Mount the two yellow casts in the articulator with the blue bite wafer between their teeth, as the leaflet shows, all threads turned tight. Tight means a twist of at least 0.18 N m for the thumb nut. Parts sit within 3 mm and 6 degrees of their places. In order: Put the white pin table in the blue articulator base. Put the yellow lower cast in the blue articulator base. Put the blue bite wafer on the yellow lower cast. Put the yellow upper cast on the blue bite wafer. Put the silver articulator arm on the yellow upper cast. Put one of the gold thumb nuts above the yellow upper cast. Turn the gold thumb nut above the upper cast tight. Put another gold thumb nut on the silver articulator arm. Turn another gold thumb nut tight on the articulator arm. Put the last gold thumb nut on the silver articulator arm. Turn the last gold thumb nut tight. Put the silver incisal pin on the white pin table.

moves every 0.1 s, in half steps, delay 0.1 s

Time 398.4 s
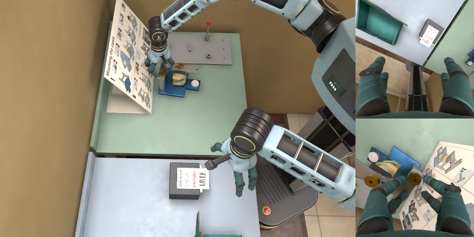C561 R486748441500600500410500457031t519476631i519524631m481523631r481478630e547646446 L539688317500600500456500590111t519566631i519434631m481434631r481566631e607643284

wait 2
R504498499500502500500t500505500i500494500m500495500r500505500
R506498500500506500500
R506498500500516500500t500505500i500494500m500495500r500505500
R508498500502524501500t500505500m500495500r500505500
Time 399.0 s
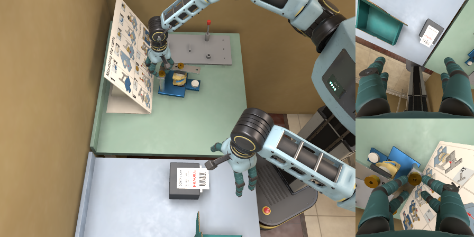C561 R486748441500600500408500460023t519480631i519520632m481519631r481481631e547646446 L538688317500600500456500590111t519566631i519434631m481434631r481566631e607643284

R506498500502520501500t500501500i500498499m500498500r500503500
Rt500504498i500492497m500494498r500506498
Rt500508497i500485495m500489496r500511496
Rt500511496i500481493m500485494r500514494
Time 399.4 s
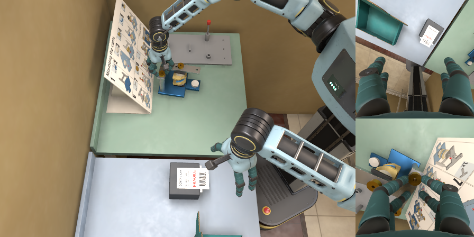C561 R486748441500600500405500468021t519482631i519519631m481516630r481485630e547645445 L539688317500600500456500590111t519566631i519434631m481434631r481566631e607643284

hold
Rt500512496i500482493r500507497
hold
Rt500509497i500486495m500497498r500503498
R504496499500498500500t500503500i500495499m500499500r500501500
R504496499500496500500t500499500i500501500m500501500r500499500
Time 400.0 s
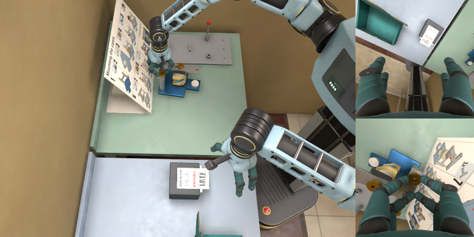C561 R486748441500600500405500468019t519482631i519518631m481506627r481493627e547645445 L539688317500600500456500590111t519566631i519434631m481434631r481566631e607643284

R502496499500490500500t500496500i500503500m500503500r500497500
R501498498500484500500t500495499i500505499m500505500r500495500
R501498498500480500500t500493500i500505499m500512502r500489502
R501498498500480500500t500497500i500503500m500513503r500488503
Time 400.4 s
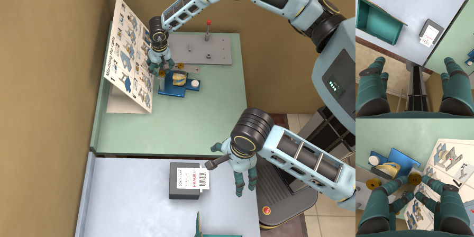C561 R486748441500600500408500462028t519478631i519522631m481510627r481490627e547646445 L539688317500600500456500590111t519566631i519434631m481434631r481566631e607643284

Ri500501500m500511503r500489503
Rt500501500m500507502
Rm500504501r500495501
Rr500497501
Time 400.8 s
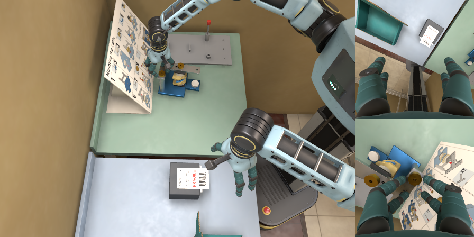C561 R486748441500600500411500455032t519476631i519524631m481522630r481478630e547646445 L538688317500600500456500590111t519566631i519434631m481434631r481566631e607643284

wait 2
R504498499500502500500t500504500i500495500m500496500r500504500
R504498499500506500500
R506498500500516500500t500504500i500495500r500505500
R508498500500524500500t500504500i500495500m500496500r500504500
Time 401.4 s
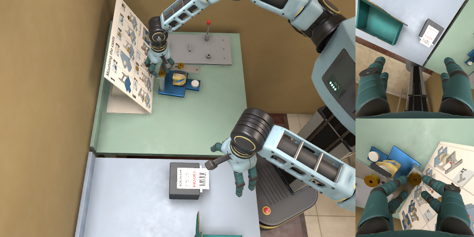C561 R486748441500600500410500457025t519479631i519521631m481520631r481480631e547646445 L539688317500600500456500590111t519566631i519434631m481434631r481566631e607643284

R508498500500522500500t500504500i500499500r500504500
R506498500500514500500t500499500m500496501r500504500
Rt500501500i500496499m500499500r500502500
Rt500505499i500489497m500494498r500507498
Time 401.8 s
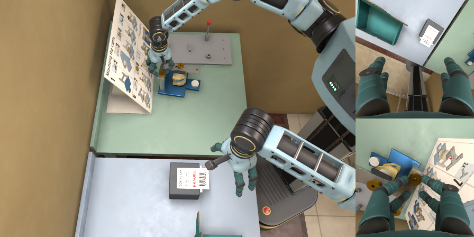C561 R486748441500600500405500467023t519481631i519520632m481517631r481483631e547645445 L539688317500600500456500590111t519566631i519434631m481434631r481566631e607643284

Rt500510497i500484494m500488495r500512495
Rt500511496i500482493m500487494r500514494
R504496499t500512495i500482493m500489495r500511495
Rt500512496m500494498
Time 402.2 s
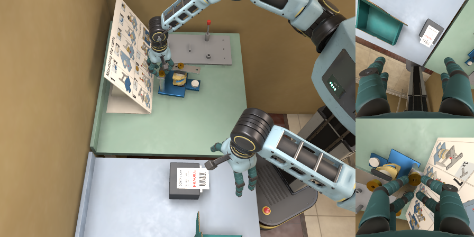C561 R486749441500600500405500468019t519482631i519518631m481507627r481494627e547645445 L538688317500600500456500590111t519566631i519434631m481434631r481566631e607643284

Rt500511496r500505498
Rt500508498i500486496m500496499r500504499
R504496499500498500500t500503499i500495498m500499499r500501499
R502496499500496500500t500499500i500501500m500501500r500499500
R502496499500490500500t500497500i500503500m500503500r500497500
R501498498499484502500t500495500i500505500m500505500r500495500
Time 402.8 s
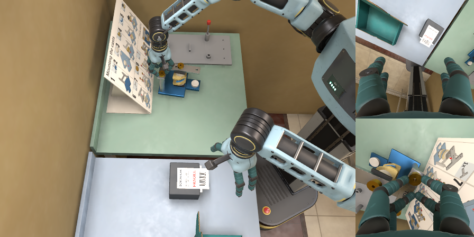C561 R486748441500600500406500467022t519481631i519520631m481508627r481493627e547645445 L539688317500600500456500590111t519566631i519434631m481434631r481566631e608643284

R501498498499480502500t500494500i500505500m500511502r500488502
R501498498500480500500t500497500i500503500m500512503r500487503
Ri500501500m500511503r500489503
Rr500493502
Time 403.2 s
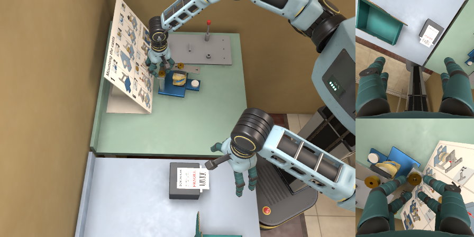C561 R486748441500600500410500457032t519476631i519524631m481518629r481482629e547646445 L539688317500600500456500590111t519566631i519434631m481434631r481566631e607643284

Rm500504501r500496501
Rm500503501r500497501
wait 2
R504498499499502502500t500505500i500494500m500495500r500505500
R504498499499506502500
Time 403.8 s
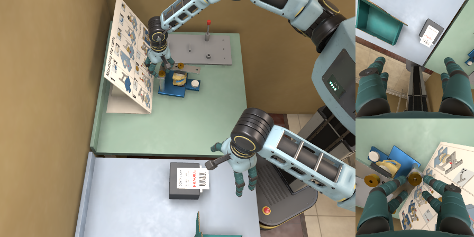C561 R486748441500600500410500456031t519476631i519524631m481523631r481477631e547646445 L539688317500600500456500590111t519566631i519434631m481434631r481566631e607643284

R506498500500516500500t500505500i500494500r500505500
R508496500500524500500t500505500i500494500m500495500r500505500
R506496500500522500500t500501500i500496499m500498500r500502500
R506498500500514500500t500505498i500490496m500492497r500508497
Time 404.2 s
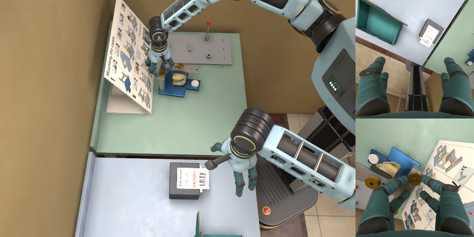C561 R486748441500600500407500464022t519481631i519520632m481518631r481483631e547645445 L539688317500600500456500590111t519566631i519434631m481434631r481566631e607643284

R504498499t500509497i500484494m500487495r500512495
Rt500511496i500483493m500486494r500514494
Rt500511496i500482493m500489495r500511495
Rt500511496i500482493m500494498r500507498
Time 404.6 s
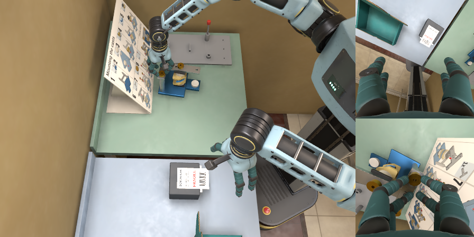C561 R486748441500600500405500468020t518482631i519518631m481508627r481492627e547645445 L538688317500600500456500590111t519566631i519434631m481434631r481566631e607643284

Rr500505498
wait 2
R504496499500498500500t500506498i500491497m500497499r500502499
R502496499500496500500t500501500i500501500m500500499r500501500
R502496499500490500500t500498500i500502500m500502500r500498500
R501496498500484500500t500496500i500504500m500504500r500496500
